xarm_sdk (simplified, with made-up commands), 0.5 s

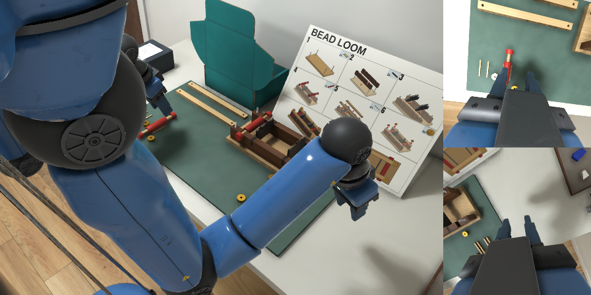R 485 -347 132, 31 -10 -94, -31 -95 0, 32. L 454 219 98, 36 -1 -93, -1 -100 1, 40. Base. Camera -16 -481 734, 51 51 -69, 70 -72 -1
right.set_servo_cartesian([484.9, -346.9, 132.0, -179.9, -19.3, -18.0])
right.set_gripper_position(287)
left.set_servo_cartesian([454.0, 219.0, 97.7, 179.4, -21.2, -0.5])
left.set_gripper_position(366)
base.move(0.0, 0.0, 0.0)

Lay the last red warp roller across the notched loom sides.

right.set_servo_cartesian([485.1, -347.2, 131.8, -179.9, -19.3, -18.0])
left.set_servo_cartesian([444.9, 245.7, 73.0, 179.8, -21.1, -0.5])
base.move(0.0, 0.1, 0.0)
